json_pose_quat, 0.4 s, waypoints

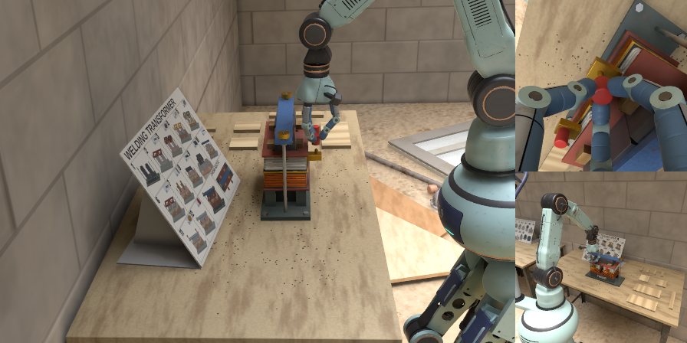R 375 -94 182, 1 1 -100, 98 -18 1, 13, tips 0 -13 146, 13 8 146, -13 7 145. Base. Camera 655 1386 802, -8 -90 -43, -99 11 -4
{"arm": {"position": [0.375, -0.094, 0.182], "rotation": [0.001, -0.768, -0.641, -0.006], "gripper": 0.013, "thumb": [0.000, -0.013, 0.146], "index": [0.013, 0.008, 0.146], "middle": [-0.013, 0.007, 0.145]}, "base": [0.000, 0.000, 0.000]}

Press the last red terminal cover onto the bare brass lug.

{"arm": {"position": [0.375, -0.094, 0.179], "rotation": [-0.003, -0.768, -0.640, -0.002], "gripper": 0.000, "thumb": [0.000, 0.004, 0.135], "index": [-0.010, -0.006, 0.130], "middle": [0.008, -0.005, 0.131]}}
